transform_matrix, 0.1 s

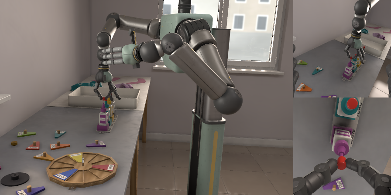R 428 -185 193, 0 0 -100, -100 -2 0, 8, tips 0 -15 144, 23 78 144, 0 11 146, -23 84 143. L 379 225 462, 33 -93 -16, -94 -34 4, 126, tips 0 76 145, 23 -74 147, 0 -74 147, -23 -74 147. Base. Camera 518 1470 585, -19 -95 -23, -98 19 4
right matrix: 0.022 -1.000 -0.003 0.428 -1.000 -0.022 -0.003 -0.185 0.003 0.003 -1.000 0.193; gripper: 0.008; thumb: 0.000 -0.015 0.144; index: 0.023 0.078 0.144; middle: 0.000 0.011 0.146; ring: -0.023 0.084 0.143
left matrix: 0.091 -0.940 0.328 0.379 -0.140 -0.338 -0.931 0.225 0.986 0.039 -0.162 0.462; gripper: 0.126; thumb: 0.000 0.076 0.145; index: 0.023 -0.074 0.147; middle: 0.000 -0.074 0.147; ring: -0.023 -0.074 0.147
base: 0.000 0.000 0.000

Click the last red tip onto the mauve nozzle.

right matrix: 0.017 -1.000 0.001 0.428 -1.000 -0.017 -0.002 -0.185 0.002 -0.001 -1.000 0.192; gripper: 0.000; thumb: 0.000 -0.003 0.140; middle: 0.000 -0.006 0.138; ring: -0.023 0.089 0.140
left matrix: 0.089 -0.940 0.329 0.379 -0.139 -0.338 -0.931 0.226 0.986 0.037 -0.161 0.462
